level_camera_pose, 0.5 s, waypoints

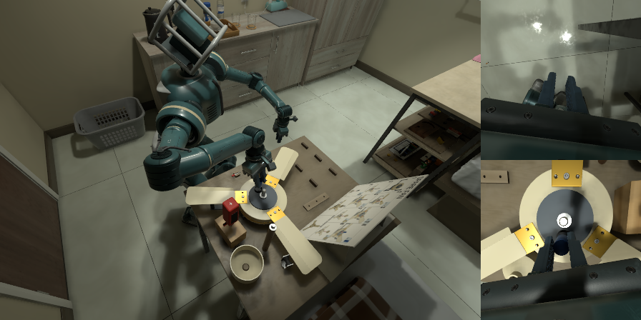R 103 696 474, 21 96 -19, -69 1 -73, 22. L 264 929 943, 0 100 1, 19 1 -98, 18. Base. Camera 1607, 3 77 64, 100 -4 0
R526674368521596481431501427022 L566732486500600501519501402018 B500500500

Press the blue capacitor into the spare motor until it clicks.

R526676368520596481431501427000
